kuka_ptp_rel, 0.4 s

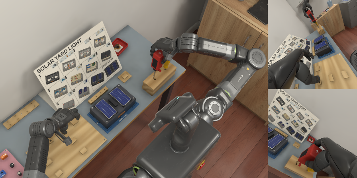R joints 116 92 -92 134 80 -75 44, 362 -342 1078, 4 5 -100, 100 1 4, 35, tips 18 19 125, 26 69 125, 8 69 125, -10 44 56, -22 42 50. L joints 85 59 -84 108 113 -53 -38, 432 149 986, 3 -14 -99, -20 97 -14, 64, tips 15 -8 124, 24 -86 125, 6 -86 125, -10 -40 66, -22 -39 60. Torso joints 299. Base. Camera -116 462 2347, 30 -41 -86, -73 -68 6

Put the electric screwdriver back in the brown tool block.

R: PTP_REL {A1 -0.16, A2 1.35, A3 0.29, A4 -0.07, A5 0.10, A6 -0.25, A7 -1.77}
R: GRIP(20.0)
